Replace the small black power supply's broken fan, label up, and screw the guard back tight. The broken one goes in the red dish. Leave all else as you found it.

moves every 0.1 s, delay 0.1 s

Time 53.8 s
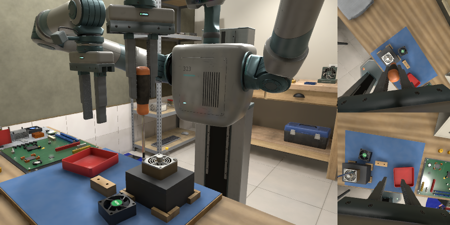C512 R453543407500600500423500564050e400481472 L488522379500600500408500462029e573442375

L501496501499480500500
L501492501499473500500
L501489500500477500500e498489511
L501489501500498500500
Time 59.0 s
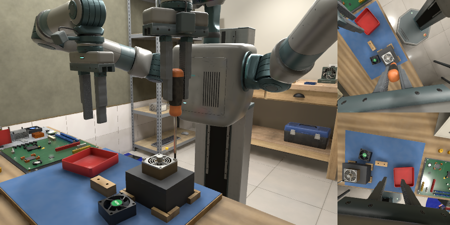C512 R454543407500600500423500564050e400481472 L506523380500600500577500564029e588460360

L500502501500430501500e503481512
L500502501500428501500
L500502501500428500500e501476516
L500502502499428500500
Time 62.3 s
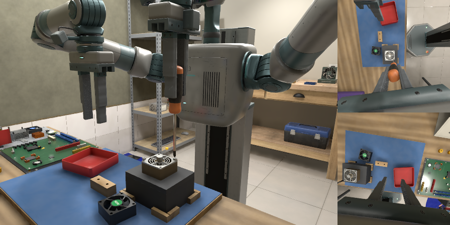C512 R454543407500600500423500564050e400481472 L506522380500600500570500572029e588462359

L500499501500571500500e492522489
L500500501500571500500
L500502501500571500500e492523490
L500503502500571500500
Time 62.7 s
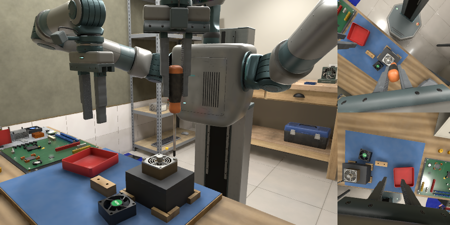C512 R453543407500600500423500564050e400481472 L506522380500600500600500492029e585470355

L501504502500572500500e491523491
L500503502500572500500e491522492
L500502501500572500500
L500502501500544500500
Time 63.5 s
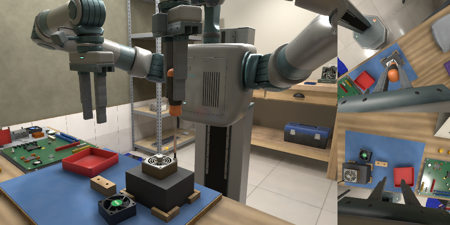C512 R454543407500600500423500564050e400481472 L506523380500600500561500420029e583476353

L500501500500427500500
L500501500500427500500e507479509
L500501501500427500500
L501501501500427501500e507480509
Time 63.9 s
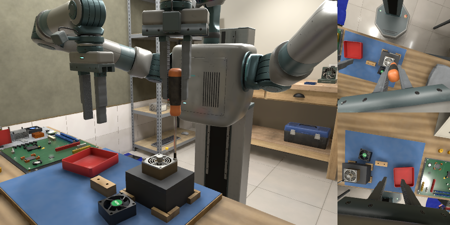C512 R454543407500600500423500564050e400481472 L506523380500600500600500497029e586468356

L501501501500428501500
L500501501500430501500
L500501501500434500500
L500501501500436500500
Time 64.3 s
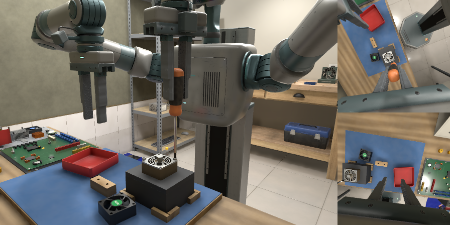C512 R454543407500600500423500564050e400481472 L506523380500600500566500575029e588462359

L500501501500434501500e503482510
L500501501499431501500
L500501502499429501500e503477515
L500501501500428501500
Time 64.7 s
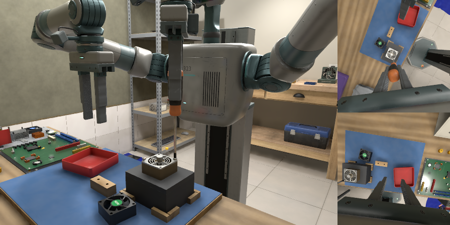C512 R454543407500600500423500564050e400481472 L506523380500600500489500599029e589455363

L500501501500427501500e502476517
L500501501500427501500
L500501501500428500500e498473521
L500501501500428500500
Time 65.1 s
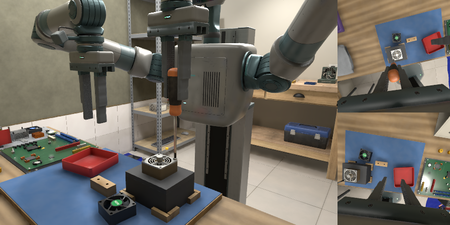C512 R454543407500600500423500564050e400481472 L506523380500600500415500553029e590445370

L499501501500428500500e496474524
L500501501499433500500
L500501501499455501500
L500501501500478501500
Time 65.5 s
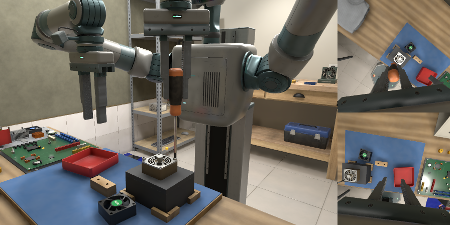C512 R454543407500600500423500564050e400481472 L506523381501600500404501471029e589437378

hold
L500501500
hold
hold
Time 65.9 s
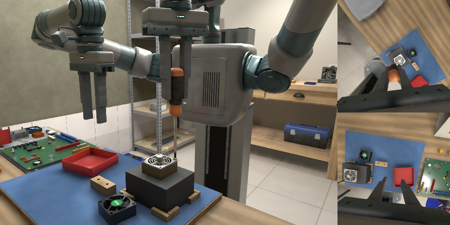C512 R454543407500600500423500564050e400481472 L506523380500600500408500461029e589436379

L500497501
L500494501500506501500e501509491
L501493500500526500500e503519481
L501495500500548500500e502527474
L502498500500564500500e500529474
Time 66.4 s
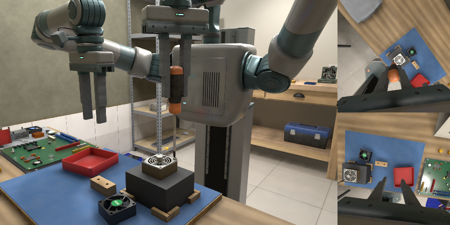C512 R453543407500600500423500564050e400481472 L506522380500600500402500479029e590441374

L501499501500569500500
L501499501500571500500e498527479
L501499501500571500500
L501499500500572500500e496526482
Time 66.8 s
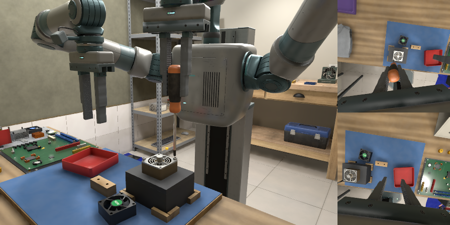C512 R453543407500600500423500564050e400481472 L506521380500600500420500560029e590451366

L501499500500571500500
L500499501500567500500e494523485
L500499501500563500500e495517490
L500499501499563500500e495514492
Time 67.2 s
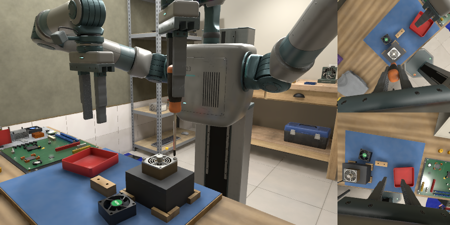C512 R454543407500600500423500564050e400481472 L506521380500600500494500600029e589459361

L500499501499566500500
L500499501499570500500e493520489
L501500501500571500500
L500500500500572500500e492522490
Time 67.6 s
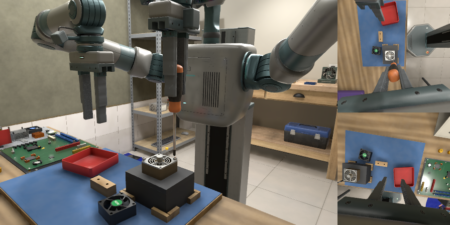C512 R453543407500600500423500564050e400481472 L506521380500600500570500571029e587466357

L500500501500571500500
L500500501500571500500e490522491
L500501501500572500500
L500503502500572500500e490523491
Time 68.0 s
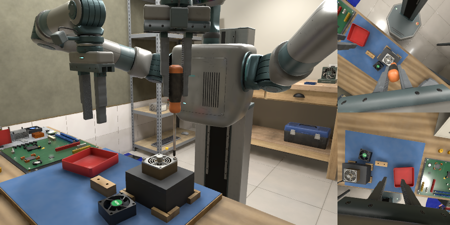C512 R453543407500600500423500564050e400481472 L506522380500600500599500490029e584474354

L500504501499572500500
L501503502499571500500e490523493
L500503502500571500500
L500502501500540500500
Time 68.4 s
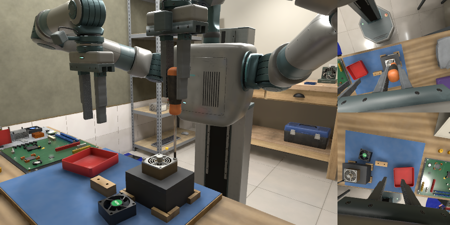C512 R454543407500600500423500564050e400481472 L506523380500600500554500416029e580482351

L500502500500492501500
L501501500500452501500
L501501500500434501500
L501501500500429501500
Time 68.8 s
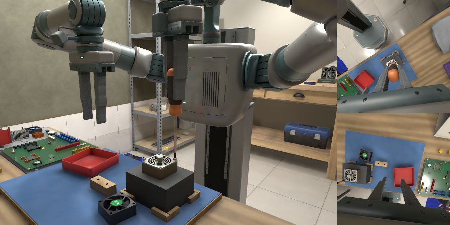C512 R454543407500600500423500564050e400481472 L506523380500600500562500422029e581481351

L500501501500427500500e508481506
L500501501500427500500
L500501501500427500500
L501501501500427501500e508482507
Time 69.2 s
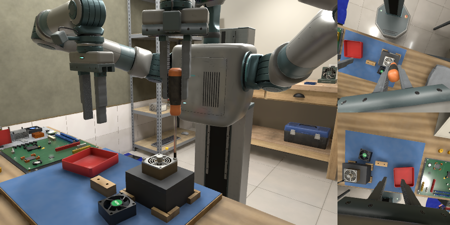C512 R454543407500600500423500564050e400481472 L506523380500600500600500499029e584474354

L501501501500427501500
L500501501500427501500e508479509
L500501501500427500500
L500501501500427500500e506477511
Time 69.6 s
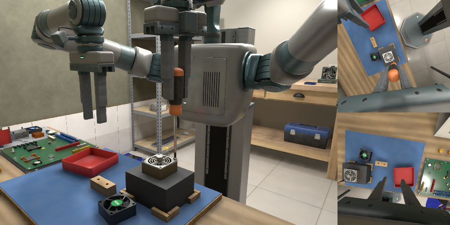C512 R454543407500600500423500564050e400481472 L506523380500600500563500578029e587466357

L500501501500427500500
L500501501499427501500e505477513
L500501501499427501500
L500501501499427501500e504477514
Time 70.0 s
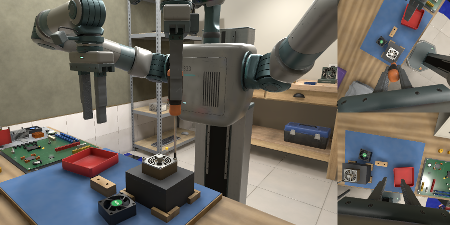C512 R454543407500600500423500564050e400481472 L506523380501600500478500598029e589458362

L500501501500427501500
L500501501500427501500e502475517
L500501501500427501500
L500501501500427501500e499474520
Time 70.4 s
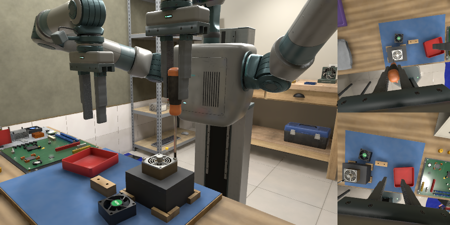C512 R454543407500600500423500564050e400481472 L506523380500600500410500544029e590449368

L500501501500428500500
L500501500500443500500
L500501500500467500500
hold
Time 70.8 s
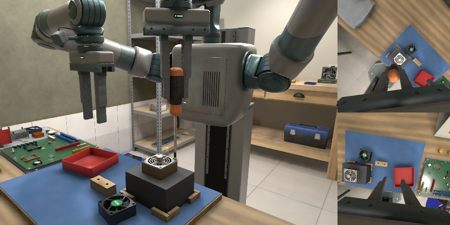C512 R453543407500600500423500564050e400481472 L506523380500600500406500467029e589442373

hold
hold
hold
L501497501
L501494501500503501500e500499502
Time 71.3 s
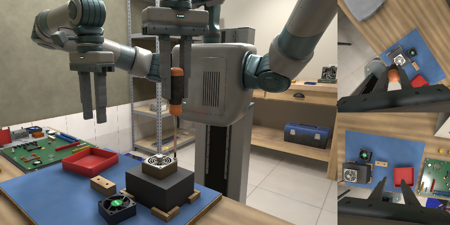C512 R453543407500600500423500564050e400481472 L506523380500600500408501462029e589441374

L501493501500524501500e501506495
L501495501500548500500e500517486
L501497500499565500500e498525479
L501499500500570500500
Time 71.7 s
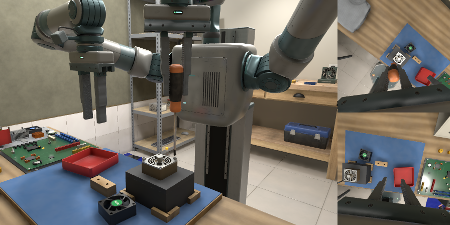C512 R454543407500600500423500564050e400481472 L506521381500600500400500509029e590446370

L501499500500571500500e497527479
L501500501500571500500
L501499501500572500500e494525484
L501499501500572500500
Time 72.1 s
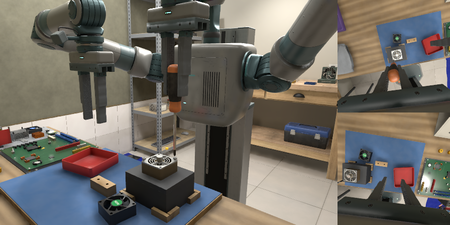C512 R454543407500600500423500564050e400481472 L506521380500600500445500583029e590455363

L500499500500571500500e493524486
L500500500499571500500
L500500500499571500500e492522488
L501499501499572500500
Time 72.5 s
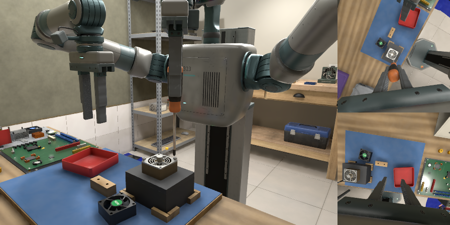C512 R453543407500600500423500564050e400481472 L506521380500600500530500595029e588463358

L500499501500572500500
L500499501500572500500e491522490
L500500501500571499500
L500499501499571500500
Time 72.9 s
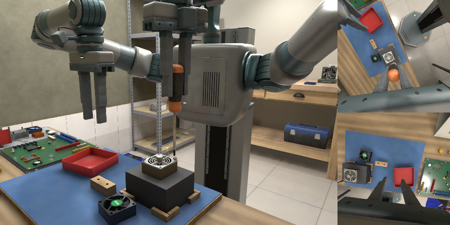C512 R454543407500600500423500564050e400481472 L506521380500600500593500536029e585471355

L500501502500572500500e490522492
L500502501500572500500
L500503502500572500500
L501504501500571500500e491524493
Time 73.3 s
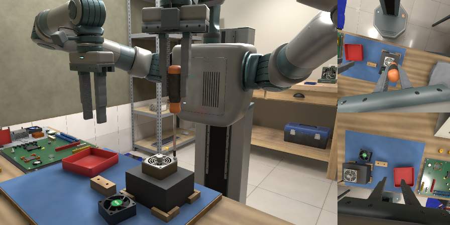C512 R454543407500600500423500564050e400481472 L506522380500600500586500449029e582479352

L501503501500571500500e491522494
L500502501500563500500e494516496
L500502501500522500500e499501500
L500501501500475500500
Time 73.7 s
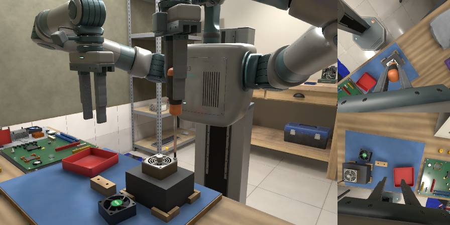C512 R454543407500600500423500564050e400481472 L506523380500600500532500405029e579484351

L501501501500442501500e510484504
L501501501500430501500
L501501500500428501500e509481506
L500501500500427500500
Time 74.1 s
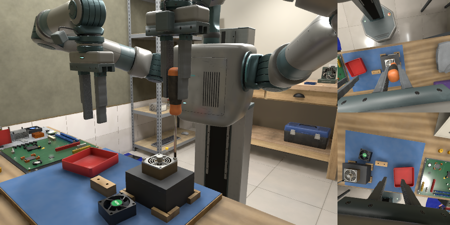C512 R454543407500600500423500564050e400481472 L506523380500600500589500454029e583477352

L500501501500427500500e508480507
L500501501500427500500
L500501501500427501500e508479509
L500501501500427501500
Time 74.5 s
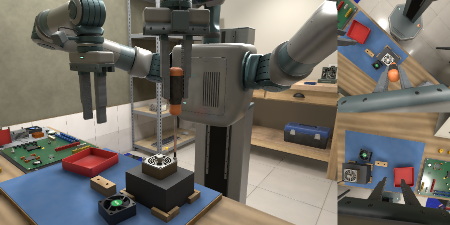C512 R454543407500600500423500564050e400481472 L506523380501600500591499541029e585470355

L500501501500427501500
L500501501500428501500e506479510
L500501501500428500500
L500501501499427500500e505476513
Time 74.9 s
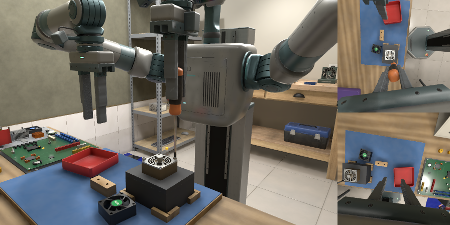C512 R454543407500600500423500564050e400481472 L506523380500600500525500597029e588462359

L500501501499427501500
L500501501499427501500e504477514
L500501501500428501500
L500501501500428501500e502476517
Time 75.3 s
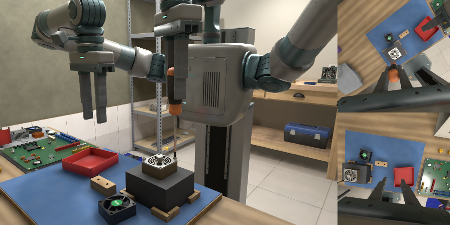C512 R454543407500600500423500564050e400481472 L506523380500600500440500580029e589454364

L500501501500427501500
L500501501499427500500e500474520
L500501501500427500500
L500501501500432500500e497475522
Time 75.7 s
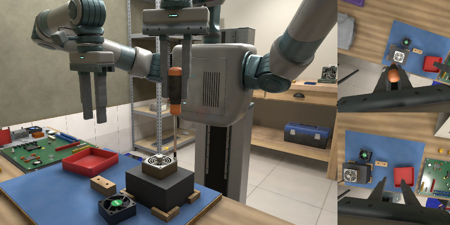C512 R454543407500600500423500564050e400481472 L506523380500600500400500503029e590444371

L500501500500452501500
hold
L500501500500492500500
hold
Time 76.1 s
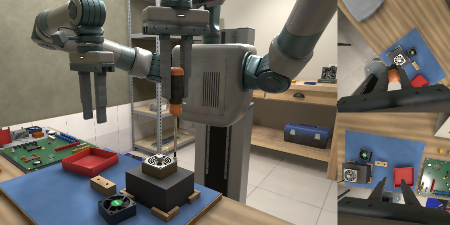C512 R454543407500600500423500564050e400481472 L506523380500600500407500462029e589440376

hold
L501497501
L501494501499504501500
L501493501499524501500
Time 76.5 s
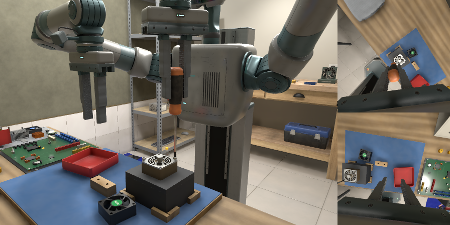C512 R453543407500600500423500564050e400481472 L506522380500600500407500463029e590440376

L501495501500548500500e501518483
L501498501500564500500e499525478
L501499500500570500500
L501499500500571500500e497527478
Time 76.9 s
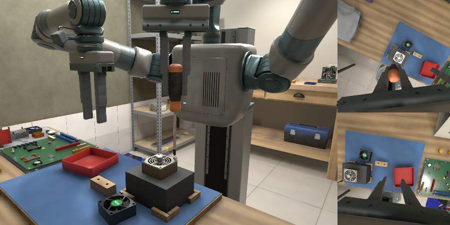C512 R453543407500600500423500564050e400481472 L506521380500600500405500531029e590447369

L501499500500572499500
L501499501500572499500e495524483
L501500501500572500500
L501499501500571500500
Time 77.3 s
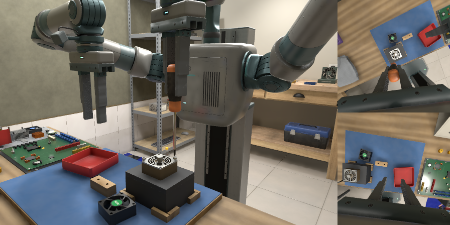C512 R453543407500600500423500564050e400481472 L506521380500600500465500594029e589456363

L501499500500571500500e494524486
L500499500500571500500
L500499501500572500500e492522489
L500499501500572500500
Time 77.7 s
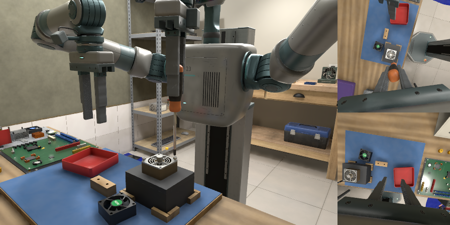C512 R454543407500600500423500564050e400481472 L506521380500600500551500586029e587464358

L500499501499572500500e491522490
L500500501500571500500
L500500501500571500500e491521491
L500501501500571500500
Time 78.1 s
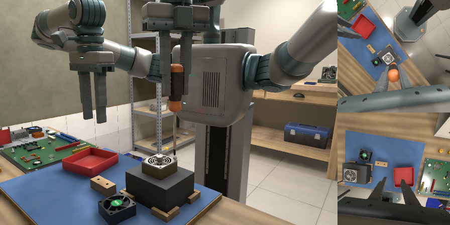C512 R453543407500600500423500564050e400481472 L506521380500600500599500514029e584472354

L500502501500572500500
L500503502500572500500e490524492
L500504502500571500500
L501503502500571500500e491521494
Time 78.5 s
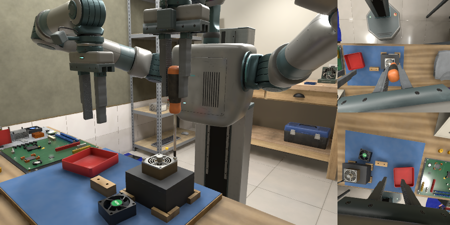C512 R454543407500600500423500564050e400481472 L506522380500600500573500431029e581480352

L501502501500563500500e494515496
L501502501500523501500e504496501
L500501500500477501500e509483505
L500501500500444500500
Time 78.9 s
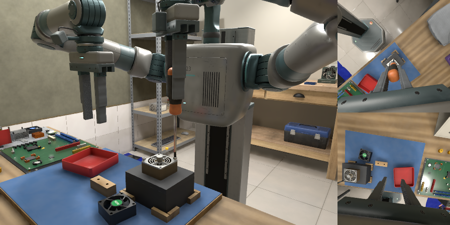C512 R454543407500600500423500564050e400481472 L506523380500600500543500410029e581480352

L500501500500432500500e509480506
L500501500500428500500
L501501501500427501500e509481507
L501501501499427501500
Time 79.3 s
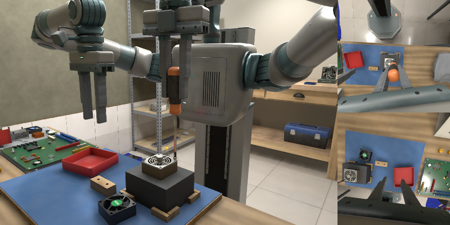C512 R454543407500600500423500564050e400481472 L506522380501600500596500473029e584473354

L501501501500428501500e508480509
L500501501500428500500
L500501501500428500500e506478510
L500501501500431500500
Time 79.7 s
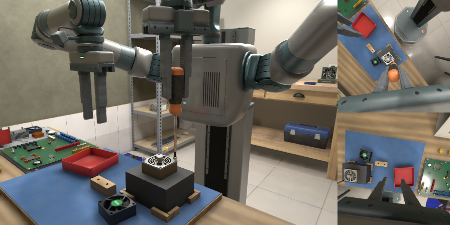C512 R454543407500600500423500564050e400481472 L506522380501600500581499558029e587465357

L500501501500435501500
L500501501499436501500
L500501501499433501500
L500501501500429500500
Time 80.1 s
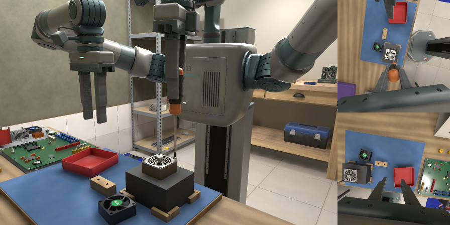C512 R454543407500600500423500564050e400481472 L506522380500600500514500599029e588459361

L500501501500427501500e503480513
L500501501500427501500
L500501501499427501500e502475518
L500501501499428500500
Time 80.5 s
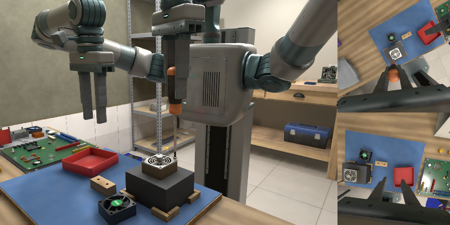C512 R454543407500600500423500564050e400481472 L506522380500600500431500573029e590451366

L500501501500428500500e499474520
L500501501500427500500
L500501501500427501500e497473524
L500501501499440500500
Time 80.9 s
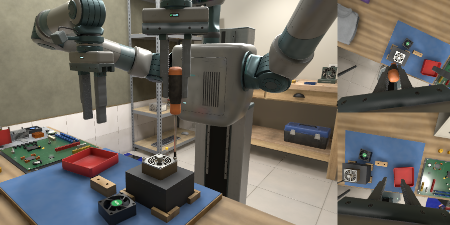C512 R454543407500600500423500564050e400481472 L506522380500600500400500492029e590441374

L500501501500465500500
L500501500500485500500
hold
hold
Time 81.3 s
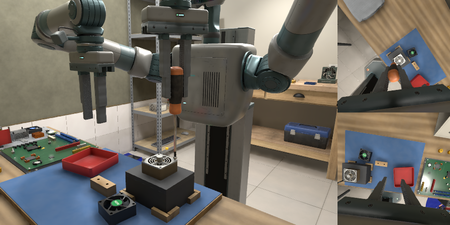C512 R453543407500600500423500564050e400481472 L506522380501600500408501462029e589438377

hold
L501497501
L501494501500504501500
L501493501500525501500
L501495501500549500500e501519482
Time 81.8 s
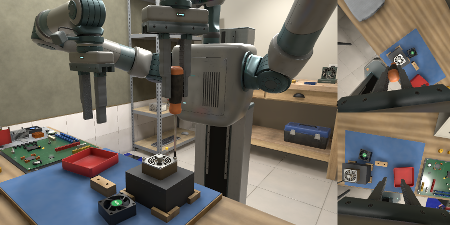C512 R453543407500600500423500564050e400481472 L506521380500600500406500465029e590439376

L501498500500565500500e499525478
L501499500500570500500
L501499500500571500500e498527478
L501499501500571500500
